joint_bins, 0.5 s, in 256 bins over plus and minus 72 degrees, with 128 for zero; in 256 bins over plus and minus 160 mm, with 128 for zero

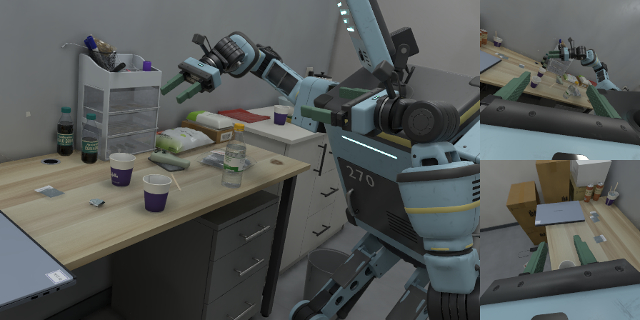R joints 39 105 12 128 -101 44 33, 524 -361 328, 84 18 -52, 28 -95 13, 52. L joints 86 25 -12 131 -86 70 18, 410 62 407, 15 -99 -7, -95 -17 28, 110. Torso joints 316. Camera 1060 691 547, -57 -77 -30, -82 55 14

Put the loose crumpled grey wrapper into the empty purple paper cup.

79 142 140 98 163 107 85 120 128 128 128 128 128 128 128 255 128
